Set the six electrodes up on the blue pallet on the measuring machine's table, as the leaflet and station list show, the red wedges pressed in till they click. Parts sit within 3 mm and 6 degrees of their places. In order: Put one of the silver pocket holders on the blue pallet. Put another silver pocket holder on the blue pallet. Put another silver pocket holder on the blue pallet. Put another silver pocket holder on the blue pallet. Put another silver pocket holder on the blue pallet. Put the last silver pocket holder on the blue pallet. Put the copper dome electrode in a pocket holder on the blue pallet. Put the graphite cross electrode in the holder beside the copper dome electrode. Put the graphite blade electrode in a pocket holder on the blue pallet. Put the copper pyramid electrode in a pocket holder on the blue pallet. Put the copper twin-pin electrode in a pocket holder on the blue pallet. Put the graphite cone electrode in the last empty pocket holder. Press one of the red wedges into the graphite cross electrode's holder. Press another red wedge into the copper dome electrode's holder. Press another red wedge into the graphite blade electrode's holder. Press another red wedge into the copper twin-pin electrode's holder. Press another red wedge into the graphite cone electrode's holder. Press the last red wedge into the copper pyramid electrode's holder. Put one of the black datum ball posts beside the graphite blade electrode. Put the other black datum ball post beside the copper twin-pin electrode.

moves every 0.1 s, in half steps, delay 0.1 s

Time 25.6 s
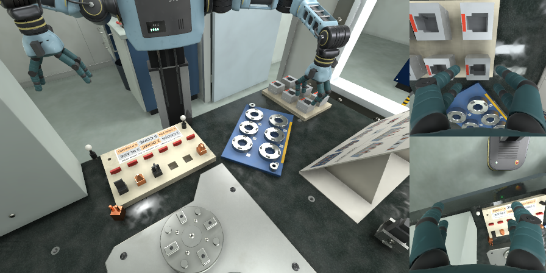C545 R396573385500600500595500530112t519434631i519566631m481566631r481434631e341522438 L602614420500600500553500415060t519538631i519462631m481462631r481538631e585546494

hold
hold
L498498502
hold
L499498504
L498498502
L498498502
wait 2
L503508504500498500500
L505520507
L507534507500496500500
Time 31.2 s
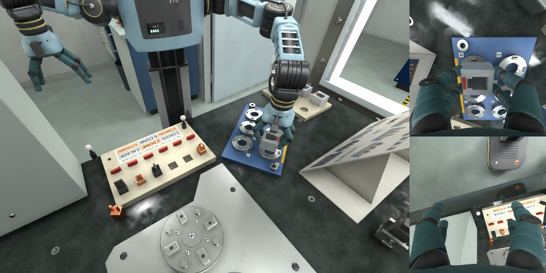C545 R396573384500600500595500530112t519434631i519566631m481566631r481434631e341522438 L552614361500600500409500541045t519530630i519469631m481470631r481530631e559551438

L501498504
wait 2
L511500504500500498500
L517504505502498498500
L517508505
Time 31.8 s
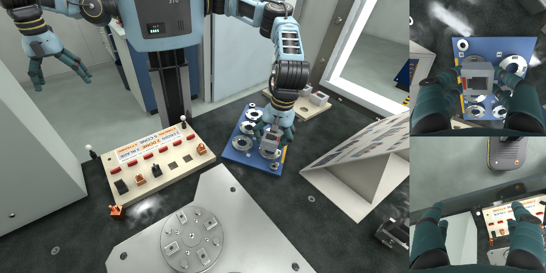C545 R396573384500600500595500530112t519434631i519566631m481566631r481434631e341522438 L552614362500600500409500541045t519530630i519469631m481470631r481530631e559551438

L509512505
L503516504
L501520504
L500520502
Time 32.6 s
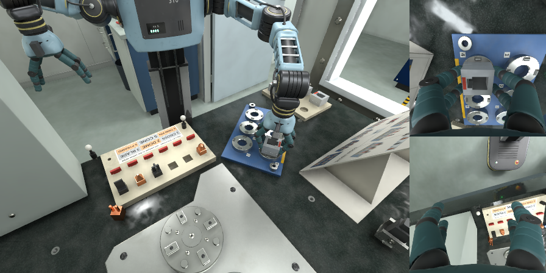C545 R396573384500600500595500530112t519434631i519566631m481566631r481434631e341522438 L554620362501600501408500540045t519530630i519469631m481470631r481530631e558554437

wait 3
L501500504t500491498i500516496m500516496r500484496
Lt500499500i500499500m500499500r500499500
Lt500502500i500498500m500498500r500502500
Lt500504500i500496500m500496500r500504500
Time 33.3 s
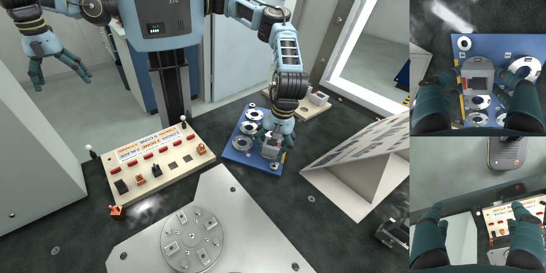C545 R396573384500600500595500530112t519434631i519566631m481566631r481434631e341522438 L554621362501600501408500540047t519531630i519468631m481468631r481531631e558554437

Lt500506500i500495500m500495500r500506500
L500500502t500506500i500495500m500494500r500506500
L500500502m500496500r500504500
Lt500501500
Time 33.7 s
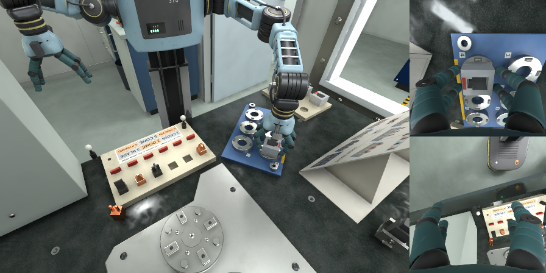C545 R396573384500600500595500530112t519434631i519566631m481566631r481434631e341522438 L554621362501600501408500540058t519537630i519463631m481463631r481537631e558554437

Lt500500501
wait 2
L500480502
L501462504
L504442510500502500500
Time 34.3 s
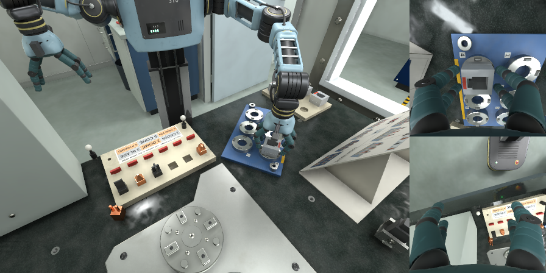C545 R396573384500600500595500530112t519434631i519566631m481566631r481434631e341522438 L554620362501600501408500540060t519538631i519462631m481462631r481538631e557554437

L510436521500504500500
L528450556500512500500
L549472595500520500500
L570492634500530502500e599486623
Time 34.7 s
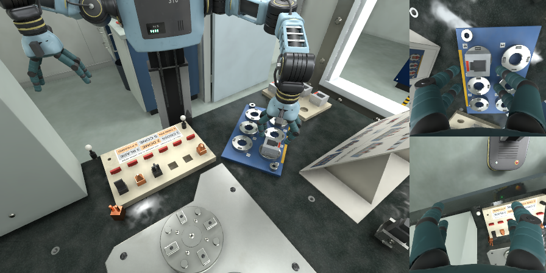C545 R395573384500600500595500530112t519434631i519566631m481566631r481434631e341522438 L557610367502600501410501544060t519538631i519462631m481462631r481538631e563549441

L580500655500534502500
L584504666503536504500
L584508668502538502500
L584512668502538502500
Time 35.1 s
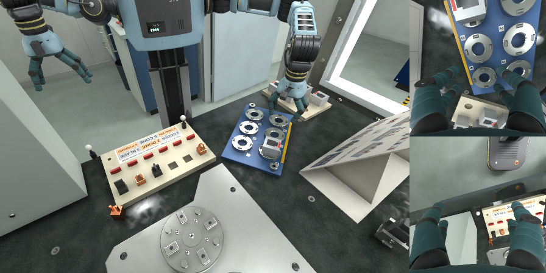C545 R396573385500600500595500530112t519434631i519566631m481566631r481434631e341522438 L571610393501600499421502561060t519538631i519462631m481462631r481538631e580547466

L584514668502538502500
L584516668505536503500
L581514660505536503500
L563512631502530502500
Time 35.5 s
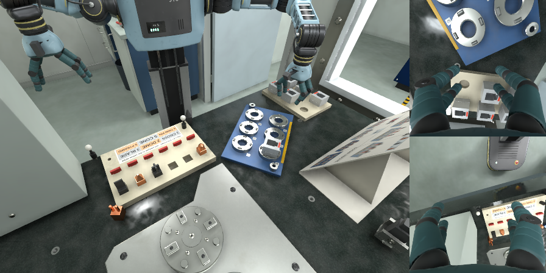C545 R396573385500600500595500530112t519434631i519566631m481566631r481434631e341522438 L586613422501600499437501578060t519538631i519462631m481462631r481538631e585546495

L545508596502522502500
L525504552
L512502524
hold
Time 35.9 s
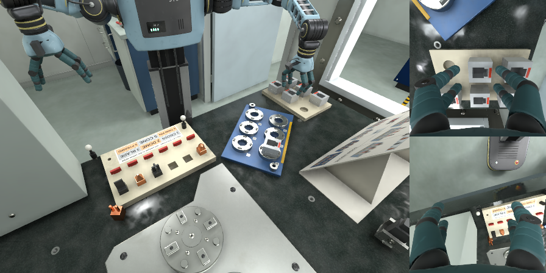C545 R396573385500600500595500530112t519434631i519566631m481566631r481434631e341522438 L593614438500600499447500585060t519538631i519462631m481462631r481538631e582544512

hold
hold
hold
L497508507500498498500
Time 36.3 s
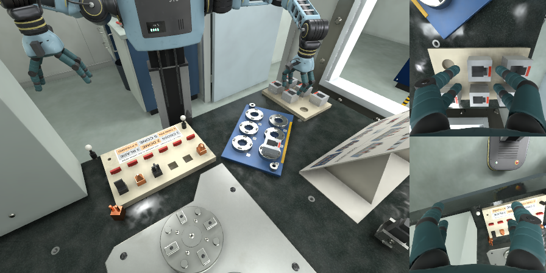C545 R396573385500600500595500530112t519434631i519566631m481566631r481434631e341522438 L594614438500600500447500585060t519538631i519462631m481462631r481538631e582544512

L495518509
L495530509500496500500
L497536505
L499536504
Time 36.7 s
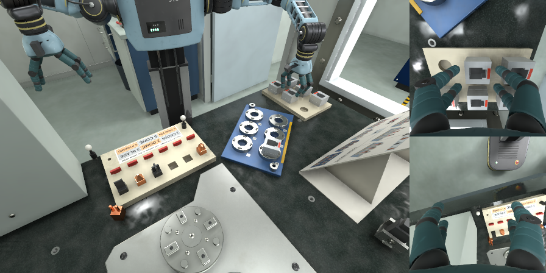C545 R396573385500600500595500530112t519434631i519566631m481566631r481434631e341522438 L593618439500600500446500584060t519538631i519462631m481462631r481538631e581544512

L498530502
hold
hold
L498500502
